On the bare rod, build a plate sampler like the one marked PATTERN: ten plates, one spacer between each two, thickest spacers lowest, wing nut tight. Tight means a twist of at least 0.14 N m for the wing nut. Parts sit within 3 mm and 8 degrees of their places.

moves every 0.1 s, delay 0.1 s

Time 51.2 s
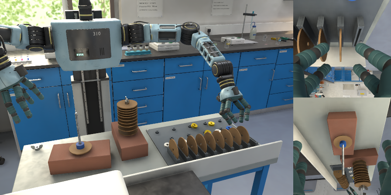C524 R408579413537593505485500599112t519434631i519566631m481566631r481434631e333527465 L588614457520577439595500532037t519526631i519474631m481474631r481526631e551544557

hold
hold
hold
L499501500t500495500i500505500m500505500r500496500
L499503499
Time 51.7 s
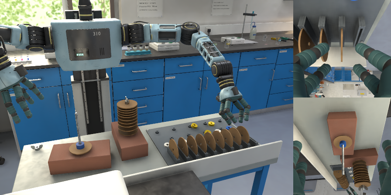C524 R408579413537593505485500599112t519434631i519566631m481566631r481434631e333527465 L588614456520577439595500532037t519526631i519474631m481474631r481526631e551544557

L500506496t500495500i500505500r500496500
L501508494t500495500i500505500m500505500r500496500
L501509492t500495500i500505500m500505500r500496500
L502510492t500495500i500505500r500496500
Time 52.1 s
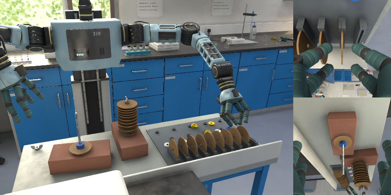C524 R408579413537593505485500599112t519434631i519566631m481566631r481434631e333527465 L588616455520577439595500532025t519520631i519479631m481479631r481521631e551544555

L501510492t500495500i500505500m500505500r500496500
L501509494t500495500i500505500m500505500r500496500
L501505495t500495500i500505500r500496500
L500503498t500495500i500505500m500505500r500496500
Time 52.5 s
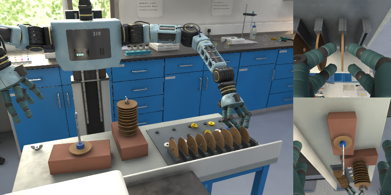C524 R408579413537593505485500599112t519434631i519566631m481566631r481434631e333527465 L589619452520577439595500532013t519514631i519485631m481485631r481517631e551545550

L500501499t500495500i500505500m500505500r500496500
Lt500495500i500505500m500505500r500496500
Lt500495500i500505500m500505500r500496500
Lt500499500i500506500m500505500r500496500
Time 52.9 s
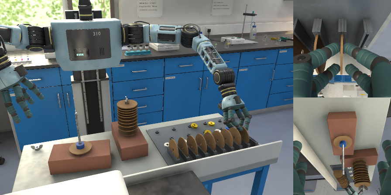C524 R408579413537593505485500599112t519434631i519566631m481566631r481434631e333527465 L590621451520577439595500532001t519508631i519491631m481491631r481512631e551546548

Li500500499m500501500r500496500
Lt500493496i500509495m500508496r500493497
L499498501t500486493i500517490m500515491r500485492
L499495501t500482491i500525486m500523487r500479488
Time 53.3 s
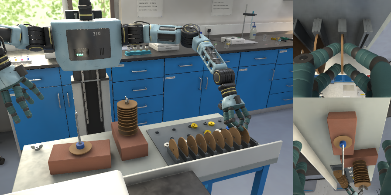C524 R408579413537593505485500599112t519434631i519566631m481566631r481434631e333527465 L590621451520577439595500532000t519508631i519492631m481492631r481509631e551546548

L499485501m500521488r500481489
L497471501i500523487
L492453499499500501500t500484492
L484441498498499502500
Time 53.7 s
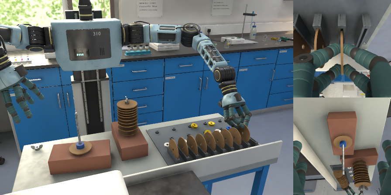C524 R408579413537593505485500599112t519434631i519566631m481566631r481434631e333527465 L589616451520577439595500532000t519506631i519493631m481494630r481507630e551545550

L465443495496498506500
L446451492493497510500
L433461491491496514500
L427466490490496515500
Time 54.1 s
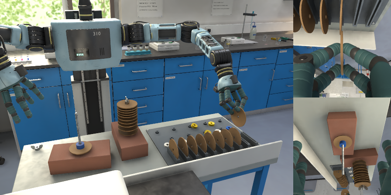C524 R408579413537593505485500599112t519434631i519566631m481566631r481434631e333527465 L579598449517575436594507534000t519506631i519493631m481494630r481507630e551542557

L424469490490496517500
L423469490489496517500
L422471491489496518500
L422472491489495518500e499493492
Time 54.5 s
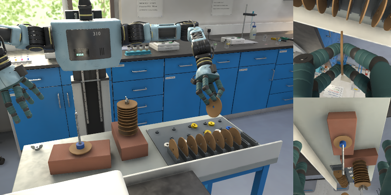C524 R408579413537593505485500599112t519434631i519566631m481566631r481434631e333527465 L554586445508569428589528537000t519506631i519493631m481494630r481507630e551541561

L422473490488495519500
L422475490488495520500
L421477490487495521500
L420479491486495522500
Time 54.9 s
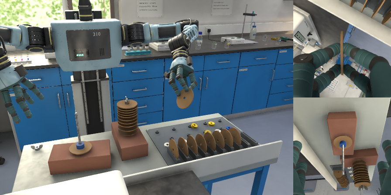C524 R408579413537593505485500599112t519434631i519566631m481566631r481434631e333527465 L527576440500559419577551537000t519506631i519493631m481494630r481507630e551539558

L420482491485494522500
L419486491485494524500e493503455
L419492490484493525500e487510444
L418496490483493526500e479519435
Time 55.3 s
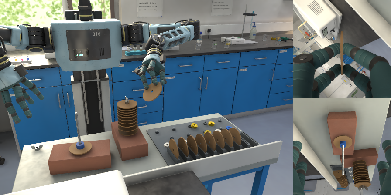C524 R408579413537593505485500599112t519434631i519566631m481566631r481434631e333527465 L499570436494543410558575532000t519506631i519493631m481494630r481507630e550539545

Re501499499 L418501490482493526500e471531430
L418505490482493526500e460541429
L419511491482493527500e447550432
L421517491483493526500e437555440
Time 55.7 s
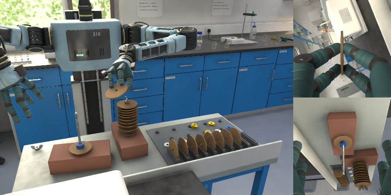C524 R408579413537593505485500599112t519434631i519566631m481566631r481434631e333527465 L471569431492522403530593519000t519506631i519493631m481494630r481507630e541547521

L430526492486494522500e436551454
L443533494490495515500
L464535497494497508500
L483532499
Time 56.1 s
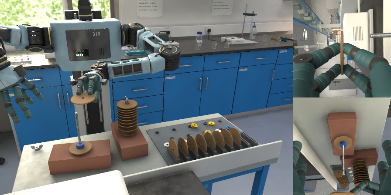C524 R407580413537593505485500599112t519434631i519566631m481566631r481434631e333527465 L446576426497503400503600503000t519506631i519493631m481494630r481507630e520564503

L496522500499500501500
hold
hold
hold
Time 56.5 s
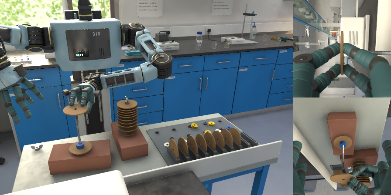C524 R407579413537593505485500599112t519434631i519566631m481566631r481434631e333527465 L441585426498500400500600500000t519506631i519493631m481494630r481507630e514571502

hold
hold
hold
L502500502
hold
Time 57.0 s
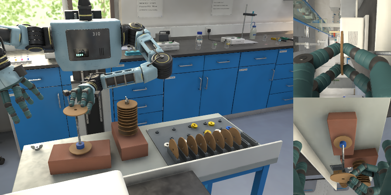C524 R407580413537593505485500599112t519434631i519566631m481566631r481434631e333527465 L441585426498500400500600500000t519506631i519493631m481494630r481507630e514571502

L502500502
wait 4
L500500501
L499501501
L499502501
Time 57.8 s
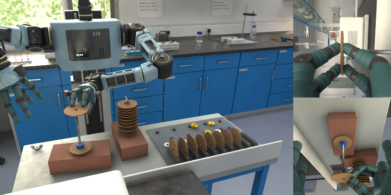C524 R407580413537593505485500599112t519434631i519566631m481566631r481434631e333527465 L442585426498500400500600500000t519506631i519493631m481494630r481507630e515571502

L500504501
L500507501
L501508502
L501508502e499501500
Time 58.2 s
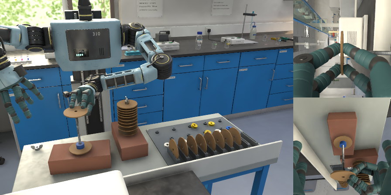C524 R407580413537593505485500599112t519434631i519566631m481566631r481434631e333527465 L441587426498500400500600500000t519506631i519493631m481494630r481507630e514572502

L501505502
L500502501
hold
hold
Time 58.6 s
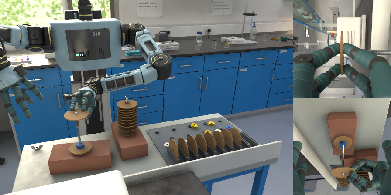C524 R407579413537593505485500599112t519434631i519566631m481566631r481434631e333527465 L441589426498500400500600500000t519506631i519493631m481494630r481507630e514572503

hold
L501510502
L501522501
L501532501502500500500
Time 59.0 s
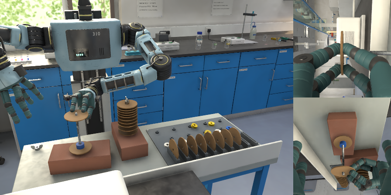C524 R407579413537593505485500599112t519434631i519566631m481566631r481434631e333527465 L441591426498500400500600500000t519506631i519493631m481494630r481507630e514573503

L501535501505500500500e495509502
L501535501511500499500
L501534501516500499500
L500531501519500499500t500485492i500524486m500521487r500482490
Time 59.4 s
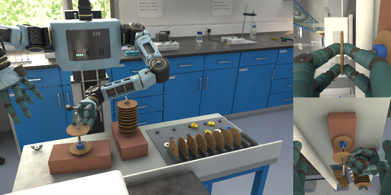C524 R407580413537593505485500599112t519434631i519566631m481566631r481434631e333527465 L441603426498508400500600508000t519506631i519493631m481494630r481507630e512576504

L500527501518500500500
L500517501513501500500
L501508501
hold
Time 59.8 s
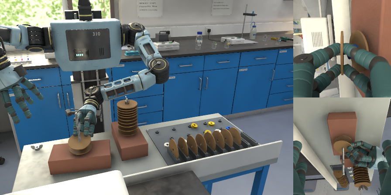C524 R407579413537593505485500599112t519434631i519566631m481566631r481434631e333527465 L441613426497527404501596527000t519506631i519493631m481494630r481507630e512577504

hold
hold
L501497505t500488494i500518490m500516491r500486493
L501494511t500496498i500506497m500506497r500495498e503496499
L501487520t500501500i500499500m500499500r500501500
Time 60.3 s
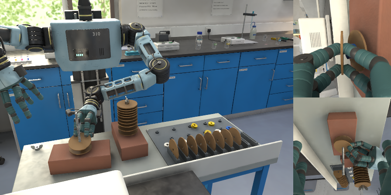C524 R407580413537593505485500599112t519434631i519566631m481566631r481434631e333527465 L441613426497528404501596528000t519506631i519492631m481494630r481508630e512577504

L502477530t500503500i500497500m500497500r500503500
L506458532501500498500t500505500i500495500m500495500r500504500
L513443528504500495500t500517500i500484500m500483500r500517500e521473500
L525434520509501490500t500516500i500485500m500484501r500514501e528460501
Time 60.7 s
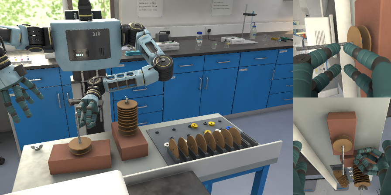C524 R407579413538593505485500599112t519434631i519566631m481566631r481434631e333527465 L443600436497530405503595530011t519514631i519486631m481488630r481514630e518572505

L537432514513502485500m500487501r500511501e532448504
L547433512516502482500e535444511
L552435512517503481500e536443519
L557439513518503480500e534447526
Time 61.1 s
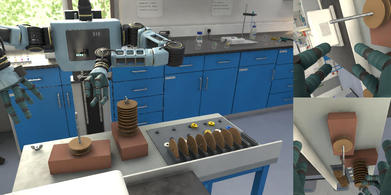C524 R407580413538593505485500599112t519434631i519566631m481566631r481434631e333527465 L455581440501544410518588544034t519525631i519475631m481476631r481524631e527559507

Re501500499 L560444514518503480500i500499500r500501500e531453532
L565450515518503481500e529460538
L569457515517502481500
L573466516517502482500
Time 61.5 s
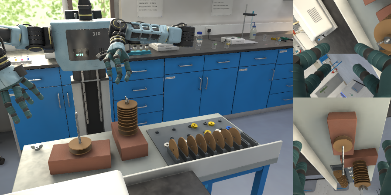C524 R407580413537593505485500599112t519434631i519566631m481566631r481434631e333527465 L477562445510561422539570560035t519525631i519475631m481475631r481525631e539542518

L576475516516502483500
L578487517515502485500
L579498517513502486500
L579510517512501487500
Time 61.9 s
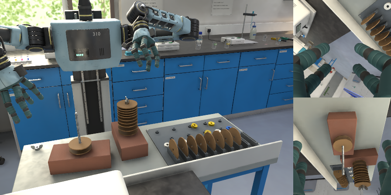C524 R407579413538593505485500599112t519434631i519566631m481566631r481434631e333527465 L503555452520572434553549569035t519525631i519474631m481475631r481525631e547537534

L578518517511501488500
L576527517511501489500
L574533517510501489500
L570539516509501490500
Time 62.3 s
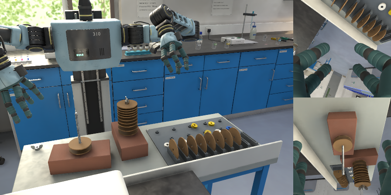C524 R408579413537593505485500599112t519434631i519566631m481566631r481434631e333527465 L533564458530577444561529574035t519525631i519474631m481475631r481525631e551542554

L568543515508500490500
L565548515507500491500
L563551515507500492500
L561554515507501492500
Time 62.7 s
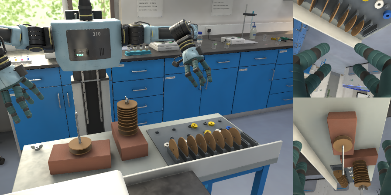C524 R408579413537593505485500599112t519434631i519566631m481566631r481434631e333527465 L556580464537579451564516575035t519525631i519474631m481475631r481525631e551545565

L559555514506501493500
L557557513506501493500
L554559513505501494500
L549560510504500494500
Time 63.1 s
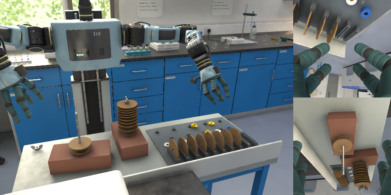C524 R408579413537593505485500599112t519434631i519566631m481566631r481434631e333527465 L574597468542579456566507575035t519525631i519474631m481475631r481525631e550546568

L542559507503500495500
L530552502502500496500e502509482
L518542499e501508482
L508525498e501504486
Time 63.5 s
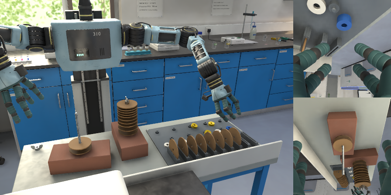C524 R408579413537593505485500599112t519434631i519566631m481566631r481434631e333527465 L589619469546579459566500575035t519525631i519474631m481475631r481525631e551550563

L502512499
hold
L500500501500500500500
hold
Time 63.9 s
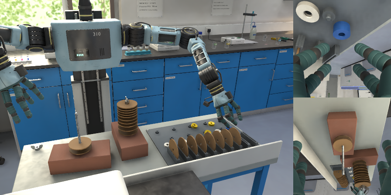C524 R408579413537593505485500599112t519434631i519566631m481566631r481434631e333527465 L589622469546579459566500575035t519525631i519474631m481475631r481525631e551551562

hold
L499506501
L498512501
L498517501
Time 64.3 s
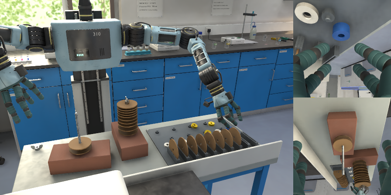C524 R408579413537593505485500599112t519434631i519566631m481566631r481434631e333527465 L590624469546579459566500575035t519525631i519474631m481475631r481525631e551551562

L498517501
L498512501
hold
hold
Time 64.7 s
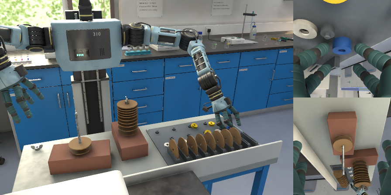C524 R408579413537593505485500599112t519434631i519566631m481566631r481434631e333527465 L589629469546579459566500575035t519525631i519474631m481475631r481525631e551552560

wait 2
Lt500489500i500511500m500511500r500489500
Lt500497500i500505499m500506499r500494499
Lt500493498i500511497m500512496r500488496
Lt500491497i500516495m500515494r500485494
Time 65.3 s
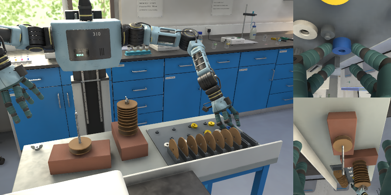C524 R408579413537593505485500599112t519434631i519566631m481566631r481434631e333527465 L589629469546579459566500575024t518520631i519480630m481482630r481518630e551552560

Lt500493498i500510497m500509497r500491497
L500498500t500497500i500504500m500500501r500500501
L499490501i500504499
L497475502
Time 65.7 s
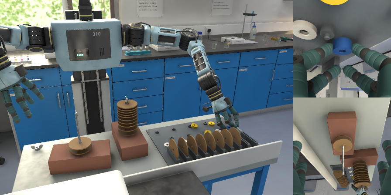C524 R408579413537593505485500599112t519434631i519566631m481566631r481434631e333527465 L589629469546579459566500575023t518520631i519480631m481490628r481510628e551552560

L489459503500502500500t500495499i500507499m500500501r500500501
L476447501500505500500t500494499m500502500r500498500
L460447495500509500500t500493498i500509498m500503499r500496499
L445454487500514500500t500493498i500511496m500504498r500496498
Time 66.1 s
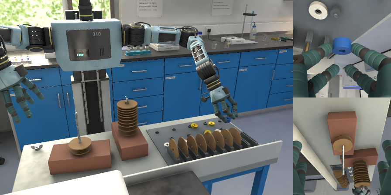C524 R408579413537593505485500599112t519434631i519566631m481566631r481434631e333527465 L584615469545579458569500573023t518519631i519480631m481489629r481511629e551549565

L435462480500518500500t500493498i500513496m500505498r500495498
L431467476500520500500t500492497i500515495m500505498r500495498
L429469475500521500500t500491497i500516495m500505498r500495498
L428470476500521500500
